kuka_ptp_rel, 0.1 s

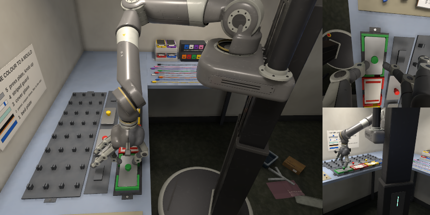R joints 8 90 61 121 91 -77 -63, 347 324 80, 7 4 -100, 92 39 8, 35, tips 0 -30 176, 30 115 165, 0 28 178, -30 116 164. Torso joints 989. Base. Camera 82 784 712, 24 -77 -59, -95 -32 4

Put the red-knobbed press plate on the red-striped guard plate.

PTP_REL {A1 2.29, A2 -0.15, A3 0.21, A4 -0.42, A5 0.38, A6 0.25, A7 -2.93}
GRIP(35.7)
SET_index({index_x 0.0, index_y 2.8, index_z -2.6})
SET_ring({ring_x 0.0, ring_y 1.2, ring_z -0.7})
